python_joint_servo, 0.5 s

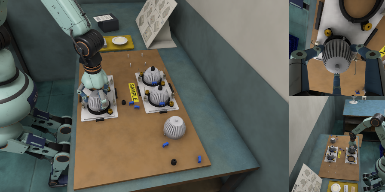R joints 29 17 118 8 36 -26, 344 -201 56, 0 0 -100, 99 -17 -1, 74, tips 0 -44 146, 39 23 147, -40 23 146. Torso joints 206. Base. Camera 378 -807 637, 19 70 -69, 98 -22 4
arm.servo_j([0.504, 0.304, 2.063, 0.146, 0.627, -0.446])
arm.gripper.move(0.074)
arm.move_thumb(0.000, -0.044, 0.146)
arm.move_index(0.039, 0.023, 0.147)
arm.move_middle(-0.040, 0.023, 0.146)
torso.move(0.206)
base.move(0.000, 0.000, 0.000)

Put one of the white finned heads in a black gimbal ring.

arm.servo_j([0.503, 0.322, 2.067, 0.151, 0.605, -0.450])
arm.gripper.move(0.059)
arm.move_thumb(0.000, -0.031, 0.143)
arm.move_index(0.020, 0.013, 0.143)
arm.move_middle(-0.021, 0.012, 0.142)
